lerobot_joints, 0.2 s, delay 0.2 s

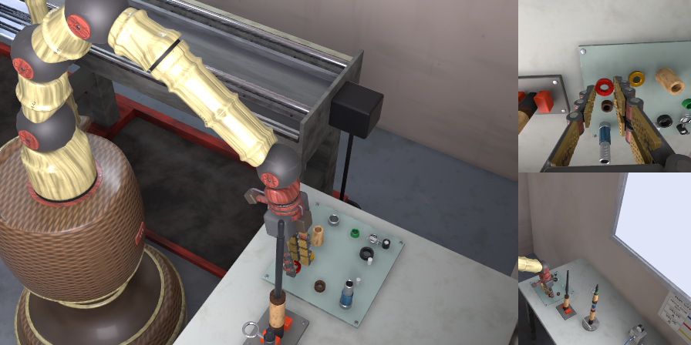R joints 16 14 24 89 -1 42 5, 638 -175 53, 16 -7 -98, 34 94 -1, 27. Torso joints 17. Camera 707 -913 1166, -13 65 -75, 98 20 0
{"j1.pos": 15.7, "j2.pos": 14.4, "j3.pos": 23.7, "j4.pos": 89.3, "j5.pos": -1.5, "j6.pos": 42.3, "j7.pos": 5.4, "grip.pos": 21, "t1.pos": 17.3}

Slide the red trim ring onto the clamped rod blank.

{"j1.pos": 16.8, "j2.pos": 11.3, "j3.pos": 18.9, "j4.pos": 86.3, "j5.pos": -1.0, "j6.pos": 53.0, "j7.pos": 3.8, "grip.pos": 15, "t1.pos": 17.3}
